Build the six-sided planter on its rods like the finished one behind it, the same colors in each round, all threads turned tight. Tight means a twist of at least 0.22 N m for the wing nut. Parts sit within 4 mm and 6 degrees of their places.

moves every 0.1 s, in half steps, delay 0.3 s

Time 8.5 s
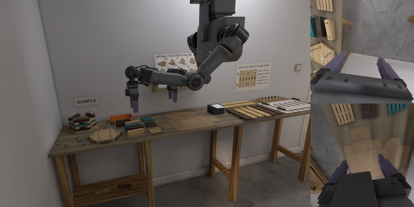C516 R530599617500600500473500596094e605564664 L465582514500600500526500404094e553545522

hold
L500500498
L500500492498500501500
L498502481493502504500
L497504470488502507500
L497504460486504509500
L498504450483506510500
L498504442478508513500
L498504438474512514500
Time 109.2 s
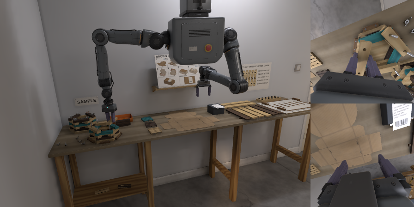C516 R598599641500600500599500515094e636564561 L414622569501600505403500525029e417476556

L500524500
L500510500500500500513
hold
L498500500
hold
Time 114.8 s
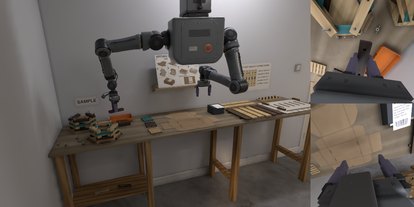C516 R598599641500600500599500515094e636564561 L410616613500600500442500582029e416491563

L425500418500454500500
L431500426500456502500
L445504439500464502500
L457510455500474500500
L477516476500486500500
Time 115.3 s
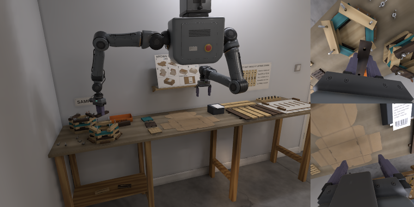C516 R598599641500600500599500515094e636564561 L388615589500600500411500546029e416482559

L492516490500494500500
L500512500
L500504500
hold
hold
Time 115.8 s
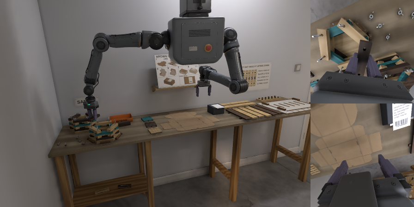C516 R598599641500600500599500515094e636564561 L378617579500600500403500526029e416485559

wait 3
L500508502
L500520502
L500530500
L500536500
L500538500
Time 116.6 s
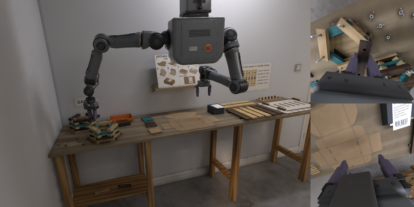C516 R598599641500600500599500515094e636564561 L378619579500600500403500525029e416486559

L500536500
L500522500
L500508500500500502513
L498502500
L500502500
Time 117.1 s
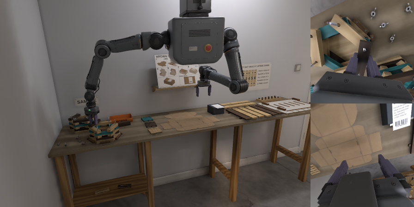C516 R598599641500600500599500515094e636564561 L378629579500600500403500525029e416495560

hold
hold
hold
hold
hold
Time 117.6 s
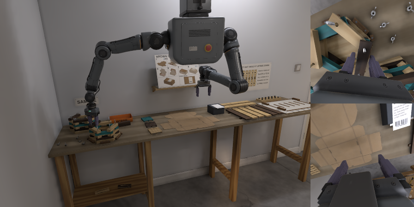C516 R598599641500600500599500515094e636564561 L378630579500600500403500525042e417496561

L500488500
L502470500500502500500
L506446508500506500500
L518434521500512498500
L544452548500528498500
L571480575500544500500
L582496588500550500500
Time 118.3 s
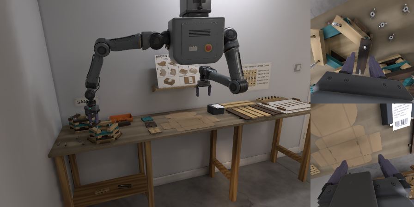C516 R598599641500600500599500515094e636564561 L379625579500600500404500527042e416489559

L582500588500550500500
L580500587500550500500
L582502588500552500500
L580512587500550500500
L575526582498548500500
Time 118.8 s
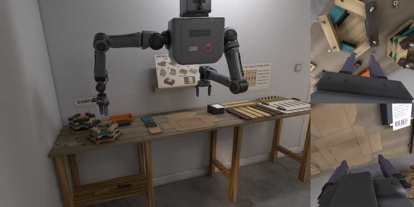C516 R598599641500600500599500515094e636564561 L397617599500600500422500562042e416485560

L562550566500540500500
L544570548500528500500e514576543
L527574525500516500500
L511562513
L502544500500502500500
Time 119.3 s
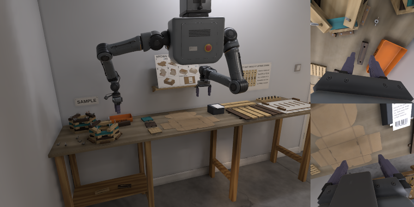C516 R598599641500600500599500515094e636564561 L418623621500600500457500590042e417502567

L500526500
hold
L500504500
L500500500
hold
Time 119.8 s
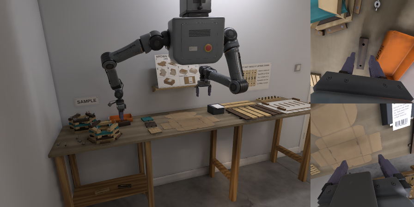C516 R598599641500600500599500515094e636564561 L421637625500600500465500594042e421514573

hold
hold
L500516500500494500500
L500532500500488500500
L502540499
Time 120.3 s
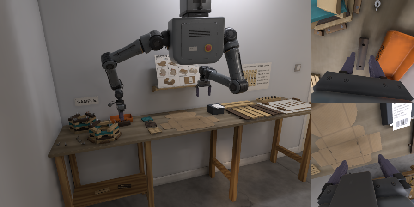C516 R598599641500600500599500515094e636564561 L421638625500600500465500594042e421514573

L500540498
L498528500
L500514500500500500478
hold
L500502500
